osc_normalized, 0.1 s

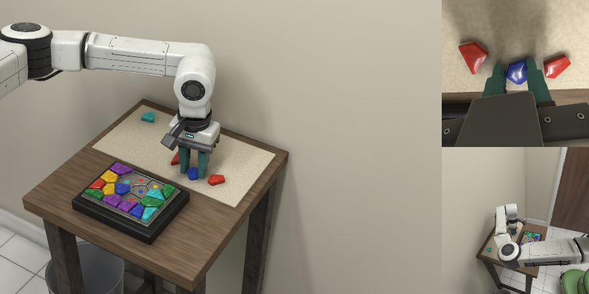R 679 -358 21, 0 0 -100, -25 -97 0, 31. Base. Camera -245 -476 836, 78 5 -63, 10 -99 4

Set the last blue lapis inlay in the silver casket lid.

[0.000, 0.000, 0.000, 0.000, 0.000, 0.000, 0.50, 0.000, 0.000, 0.000]
